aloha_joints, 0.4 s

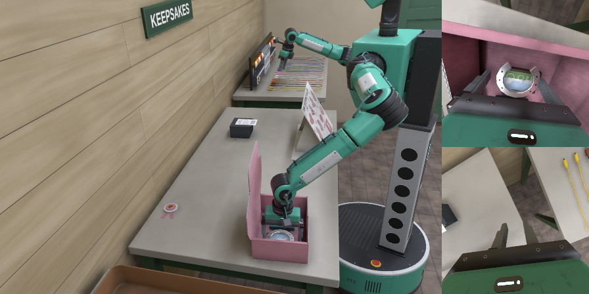R joints 64 39 -46 91 59 -102 31, 697 -289 271, 28 2 -96, 8 -100 1, 34. L joints 81 118 -122 85 100 -50 77, 121 806 26, 1 0 -100, 91 42 1, 106. Torso joints 669. Base. Camera -300 1611 861, 56 -69 -46, -80 -59 -8
[1.422, 2.056, -2.130, 1.477, 1.743, -0.879, 1.341, 0.97, 1.118, 0.682, -0.808, 1.584, 1.026, -1.776, 0.545, 0.31, 0.669, 0.000, 0.000, 0.000]

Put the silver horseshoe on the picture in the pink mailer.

[1.370, 2.094, -2.021, 1.520, 1.733, -0.954, 1.352, 0.97, 1.118, 0.684, -0.806, 1.586, 1.027, -1.776, 0.545, 0.31, 0.669, 0.000, 0.000, 0.000]
